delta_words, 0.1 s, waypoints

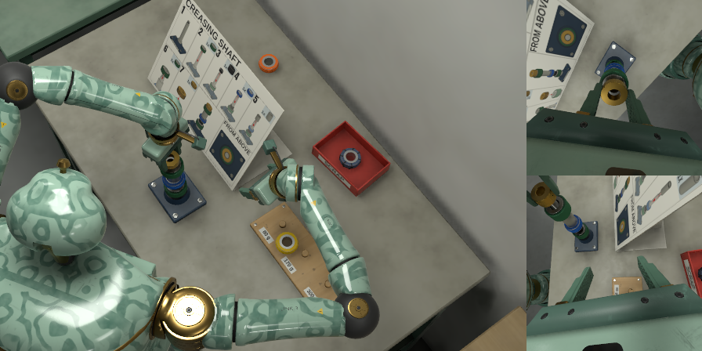R 19 1558 740, -40 81 42, 72 0 69, 80. L -188 1549 790, 0 100 1, -57 1 -82, 42. Base. Camera 1760, 2 90 43, 100 -2 0

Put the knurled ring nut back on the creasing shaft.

R right 0 tipaway 0 L down 8 tipaway 0 close 10 B500500500
